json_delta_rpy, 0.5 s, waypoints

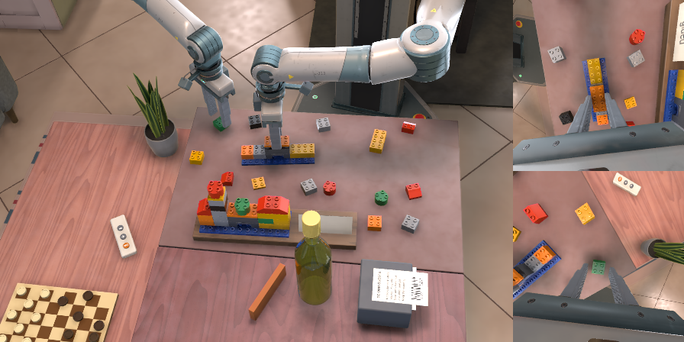R 531 -268 41, 0 0 -100, -49 -87 0, 51. L 585 -82 69, 0 0 -100, 95 31 0, 31. Base. Camera 1542 348 1323, -54 -28 -80, -35 93 -10

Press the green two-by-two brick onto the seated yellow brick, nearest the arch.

{"right": {"position": {"x": 0.1, "y": -0.5, "z": -24.2}, "rotation": {"roll": 0.0, "pitch": -0.1, "yaw": 0.0}}, "left": {"position": {"x": 0.3, "y": 0.3, "z": -20.2}, "grip": 0.00}}
